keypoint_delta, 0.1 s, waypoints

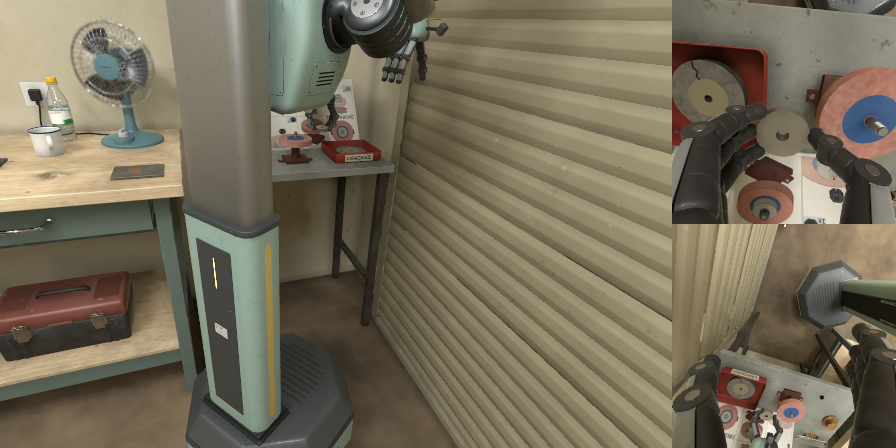R 203 110 1103, -1 100 -1, -69 -1 -73, 126, tips 0 -75 145, 23 74 147, 0 74 147, -23 74 147. L -35 345 1464, 1 100 2, -93 2 -36, 49, tips 0 33 145, 23 -25 146, 0 -34 147, -23 -26 146. Base. Camera 1326, 3 46 89, 100 -6 0

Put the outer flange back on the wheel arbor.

R501500500501500499501500499r500500500 L439487469513499503485501492t500490498i500502500m500509499r500504499 B500499500
